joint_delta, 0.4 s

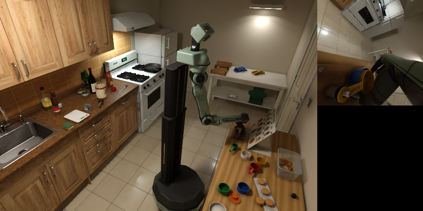R joints -44 11 84 44 -77 -117, 360 473 930, 29 44 -85, -84 55 0, 54, tips 19 4 149, 19 102 150, 8 54 76, -13 51 68. Torso joints 821. Base. Camera 721 -1224 2085, -55 66 -52, 76 65 1

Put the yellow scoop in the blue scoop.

R505499517499483508506t500494500i500506500m500499501r500499501 B500500500
